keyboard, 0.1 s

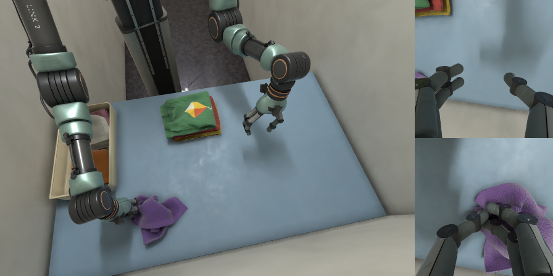R -272 733 35, 4 100 -2, 82 -2 57, 0, tips 0 -2 145, 12 11 147, -12 -2 144. L 178 603 299, -13 96 -26, 98 16 11, 61, tips 0 39 146, 12 -38 147, -12 -38 147. Base. Camera 760, 0 92 40, 100 0 0

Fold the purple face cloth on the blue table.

R> r6
